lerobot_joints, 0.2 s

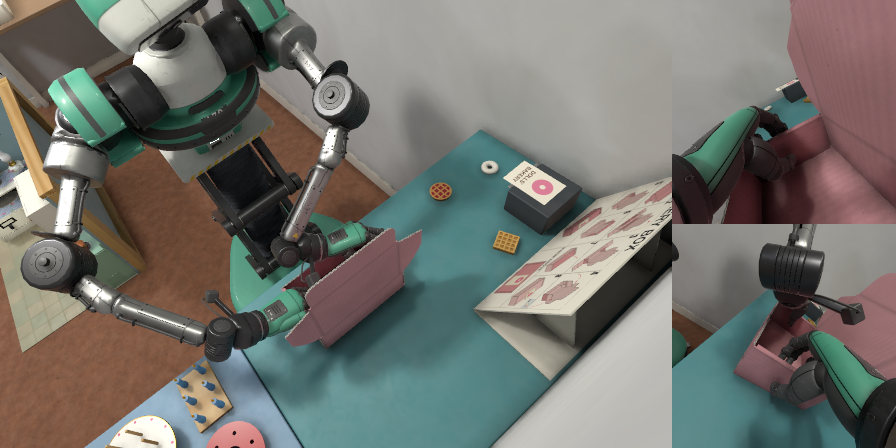R joints 74 46 -87 79 134 -52 -84, 505 -101 786, -2 30 -95, 2 95 30, 32, tips 15 23 125, 23 70 125, 6 70 126, -10 40 65, -21 39 60. L joints 88 2 -120 75 53 -116 164, 515 108 791, 34 42 -84, -9 -88 -47, 26, tips 16 -28 123, 24 -70 125, 5 -69 124, -11 -46 59, -22 -41 53. Torso joints 224. Camera 921 -144 1633, -53 23 -82, 60 78 -17
{"right_j1.pos": 73.5, "right_j2.pos": 46.3, "right_j3.pos": -87.2, "right_j4.pos": 79.2, "right_j5.pos": 134.1, "right_j6.pos": -52.0, "right_j7.pos": -83.9, "right_grip.pos": 33, "right_thumb_x.pos": 15.5, "right_thumb_y.pos": 22.9, "right_thumb_z.pos": 124.8, "right_index_x.pos": 23.3, "right_index_y.pos": 69.9, "right_index_z.pos": 125.0, "right_middle_x.pos": 6.3, "right_middle_y.pos": 70.3, "right_middle_z.pos": 125.7, "right_ring_x.pos": -9.9, "right_ring_y.pos": 39.6, "right_ring_z.pos": 65.4, "right_little_x.pos": -21.4, "right_little_y.pos": 39.0, "right_little_z.pos": 60.1, "left_j1.pos": 88.5, "left_j2.pos": 1.5, "left_j3.pos": -120.1, "left_j4.pos": 75.0, "left_j5.pos": 52.8, "left_j6.pos": -116.3, "left_j7.pos": 164.3, "left_grip.pos": 27, "left_thumb_x.pos": 15.7, "left_thumb_y.pos": -28.5, "left_thumb_z.pos": 123.4, "left_index_x.pos": 23.8, "left_index_y.pos": -70.1, "left_index_z.pos": 125.3, "left_middle_x.pos": 5.5, "left_middle_y.pos": -69.4, "left_middle_z.pos": 124.0, "left_ring_x.pos": -11.1, "left_ring_y.pos": -45.6, "left_ring_z.pos": 59.5, "left_little_x.pos": -22.0, "left_little_y.pos": -40.9, "left_little_z.pos": 52.7, "t1.pos": 223.8}

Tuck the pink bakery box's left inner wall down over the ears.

{"right_j1.pos": 72.7, "right_j2.pos": 44.8, "right_j3.pos": -87.5, "right_j4.pos": 76.6, "right_j5.pos": 134.6, "right_j6.pos": -53.3, "right_j7.pos": -84.5, "right_grip.pos": 33, "right_thumb_x.pos": 15.4, "right_thumb_y.pos": 23.1, "right_thumb_z.pos": 124.9, "right_index_x.pos": 23.4, "right_index_y.pos": 70.4, "right_index_z.pos": 125.0, "right_middle_x.pos": 6.3, "right_middle_y.pos": 70.2, "right_middle_z.pos": 125.7, "right_ring_x.pos": -9.3, "right_ring_y.pos": 39.5, "right_ring_z.pos": 72.2, "right_little_x.pos": -21.2, "right_little_y.pos": 39.2, "right_little_z.pos": 59.3, "left_j1.pos": 87.0, "left_j2.pos": 0.9, "left_j3.pos": -121.2, "left_j4.pos": 73.2, "left_j5.pos": 51.7, "left_j6.pos": -114.6, "left_j7.pos": 165.8, "left_grip.pos": 38, "left_thumb_x.pos": 15.2, "left_thumb_y.pos": -21.7, "left_thumb_z.pos": 124.6, "left_index_x.pos": 23.8, "left_index_y.pos": -73.1, "left_index_z.pos": 125.3, "left_middle_x.pos": 6.5, "left_middle_y.pos": -72.4, "left_middle_z.pos": 125.0, "left_ring_x.pos": -9.1, "left_ring_y.pos": -39.6, "left_ring_z.pos": 66.5, "left_little_x.pos": -22.0, "left_little_y.pos": -39.9, "left_little_z.pos": 55.7, "t1.pos": 222.2}
